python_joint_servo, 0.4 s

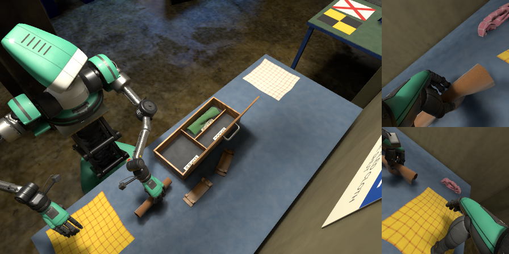R joints 93 84 -82 114 77 -57 31, 510 -328 976, 0 9 -100, 100 9 0, 96, tips 15 -12 123, 21 106 124, 4 106 125, -12 107 122, -29 104 102. L joints 73 10 -66 68 27 -75 59, 659 0 878, 4 0 -100, -100 -9 -4, 22, tips 18 -20 125, 31 -58 126, 7 -55 127, -13 -58 123, -27 -54 109. Torso joints 236. Base. Camera 1047 -174 2069, -39 41 -82, 70 71 2
right.servo_j([1.615, 1.464, -1.431, 1.992, 1.349, -1.003, 0.533])
right.gripper.move(0.096)
right.move_thumb(0.015, -0.012, 0.123)
right.move_index(0.021, 0.106, 0.124)
right.move_middle(0.004, 0.106, 0.125)
right.move_ring(-0.012, 0.107, 0.122)
right.move_little(-0.029, 0.104, 0.102)
left.servo_j([1.274, 0.169, -1.154, 1.186, 0.474, -1.316, 1.023])
left.gripper.move(0.022)
left.move_thumb(0.018, -0.020, 0.125)
left.move_index(0.031, -0.058, 0.126)
left.move_middle(0.007, -0.055, 0.127)
left.move_ring(-0.013, -0.058, 0.123)
left.move_little(-0.027, -0.054, 0.109)
torso.move(0.236)
base.move(0.000, 0.000, 0.000)

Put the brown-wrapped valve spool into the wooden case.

right.servo_j([1.625, 1.477, -1.421, 2.022, 1.351, -1.022, 0.550])
right.move_middle(0.004, 0.106, 0.126)
right.move_ring(-0.012, 0.107, 0.121)
right.move_little(-0.029, 0.104, 0.103)
left.servo_j([1.310, 0.250, -1.140, 1.371, 0.509, -1.428, 1.045])
left.gripper.move(0.007)
left.move_thumb(0.020, -0.067, 0.107)
left.move_index(0.020, -0.037, 0.117)
left.move_middle(0.005, -0.042, 0.120)
left.move_ring(-0.012, -0.051, 0.120)
left.move_little(-0.027, -0.053, 0.108)
